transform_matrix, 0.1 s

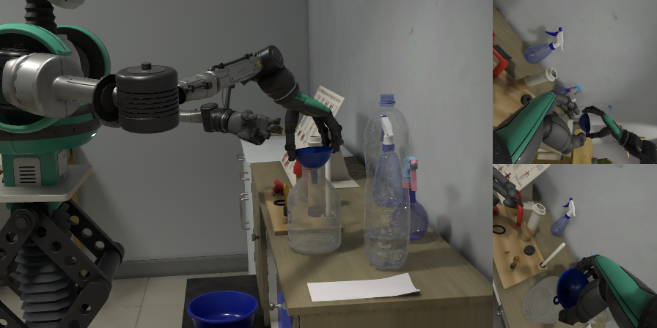R 562 -67 1073, 7 -3 -100, 87 49 4, 83, tips 15 0 124, 21 97 125, 4 98 126, -13 95 122, -27 95 107. L 484 137 1112, 13 -98 17, -93 -6 35, 35, tips 15 -22 124, 24 -72 126, 6 -71 126, -10 -40 66, -21 -39 59. Base. Camera 363 -1371 1331, 5 98 -21, 100 -6 -5
right matrix: -0.486 0.871 0.070 0.562 0.872 0.489 -0.033 -0.067 -0.063 0.045 -0.997 1.073; gripper: 0.083; thumb: 0.015 0.000 0.124; index: 0.021 0.097 0.125; middle: 0.004 0.098 0.126; ring: -0.013 0.095 0.122; little: -0.027 0.095 0.107
left matrix: 0.334 -0.934 0.128 0.484 0.205 -0.060 -0.977 0.137 0.920 0.352 0.172 1.112; gripper: 0.035; thumb: 0.015 -0.022 0.124; index: 0.024 -0.072 0.126; middle: 0.006 -0.071 0.126; ring: -0.010 -0.040 0.066; little: -0.021 -0.039 0.059
base: 0.000 0.000 0.000

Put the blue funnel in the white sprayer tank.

right gripper: 0.096; thumb: 0.015 -0.011 0.123; index: 0.021 0.105 0.124; middle: 0.004 0.107 0.125; ring: -0.013 0.106 0.122; little: -0.028 0.105 0.102
left matrix: 0.334 -0.934 0.128 0.483 0.205 -0.060 -0.977 0.137 0.920 0.352 0.172 1.113; thumb: 0.015 -0.023 0.124; middle: 0.006 -0.071 0.125
